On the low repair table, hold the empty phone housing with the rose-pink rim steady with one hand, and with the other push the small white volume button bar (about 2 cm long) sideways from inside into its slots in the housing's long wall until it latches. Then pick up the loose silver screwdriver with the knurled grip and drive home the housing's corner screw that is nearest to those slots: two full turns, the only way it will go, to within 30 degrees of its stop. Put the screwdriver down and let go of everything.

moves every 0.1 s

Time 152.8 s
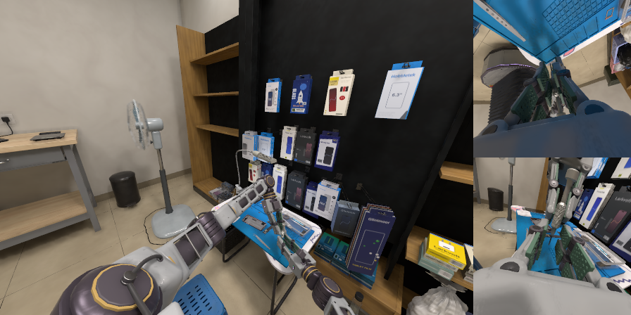C519 R553651390466504594594500534025e568625237 L549642398522577439594500534013e472601355

hold
hold
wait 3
R502497493500500500503
R507497481
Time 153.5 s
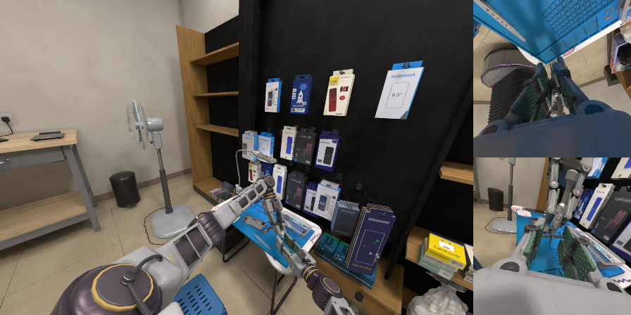C519 R553650389466504594594500534036e569626236 L549642398522577440594500534013e472601355

R512499469500500500504
R516498461500501500500e524516462
R519497458499501499500e523515457 L500498498501500501500
R521497453498501499500e525511453 L506499499510501503500
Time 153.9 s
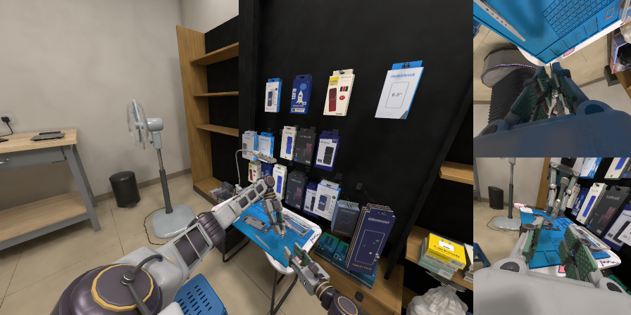C519 R559650373468506595595500532040e580632219 L549642398521577440594500534013e471601355

R524496450497502499500e525507451 L513500500521502505500
R526495449497502499500e521504449 L516500500526503506500
R526495448497502499500e514505449 L516500501526503506500
R525495449496502499500e507505449 L515501501526503507500
